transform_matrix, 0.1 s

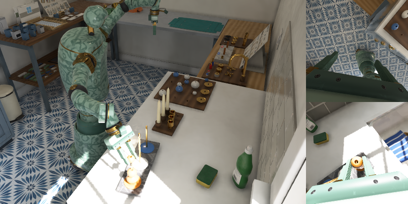R 395 -850 171, 45 -38 -81, -63 -77 1, 33. L 482 306 279, 0 0 -100, 0 -100 0, 110. Base. Camera 490 -1536 945, -1 81 -59, 100 1 1
right matrix: 0.629 -0.634 0.450 0.395 -0.509 -0.773 -0.378 -0.850 0.588 0.008 -0.809 0.171; gripper: 0.033
left matrix: 1.000 0.003 0.003 0.482 0.003 -1.000 0.000 0.306 0.003 0.000 -1.000 0.279; gripper: 0.110
base: 0.000 0.000 0.000

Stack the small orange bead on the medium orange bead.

right matrix: 0.627 -0.635 0.451 0.396 -0.508 -0.773 -0.380 -0.852 0.590 0.009 -0.807 0.166; gripper: 0.030
